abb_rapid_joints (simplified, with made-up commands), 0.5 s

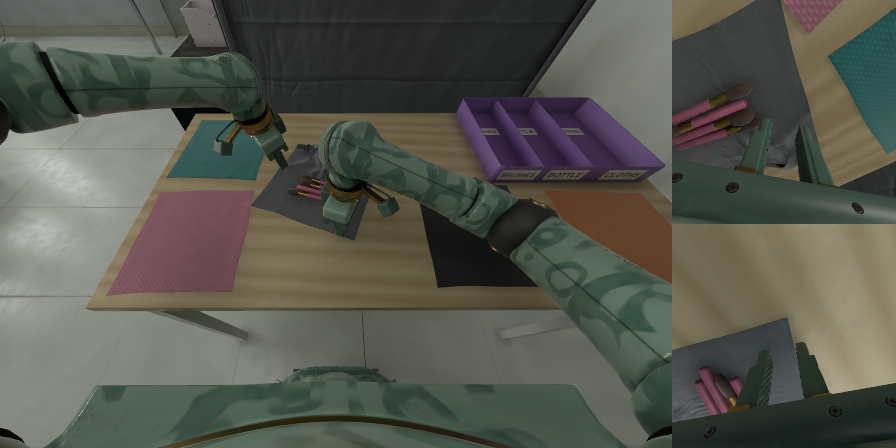R joints 71 13 -67 101 111 -137 60, 462 -17 32, 0 2 -100, -93 37 0, 27. L joints 111 29 -110 85 110 -72 21, 627 140 78, 24 -11 -96, 81 57 14, 27. Torso joints 224. Base. Head 0 57. Camera 187 0 464, 54 0 -84, 0 -100 0
T_ROB_R: MoveAbsJ [70.6,12.9,-66.9,100.6,111.4,-136.7,59.7], v10, fine, tool0;
T_ROB_R: g_MoveTo 26.7;
T_ROB_L: MoveAbsJ [111.1,29.2,-110.0,85.1,109.9,-72.1,21.2], v10, fine, tool0;
T_ROB_L: g_MoveTo 27.2;
Set_torso [224.4];
Set_base [0.0,0.0,0.0];
Set_head [-0.1,57.2];

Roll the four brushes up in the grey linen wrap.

T_ROB_R: MoveAbsJ [70.5,12.9,-66.9,100.6,111.4,-136.7,59.7], v10, fine, tool0;
T_ROB_L: MoveAbsJ [110.5,31.8,-108.3,88.1,115.3,-78.7,1.1], v80, fine, tool0;
Set_head [-0.3,57.2];
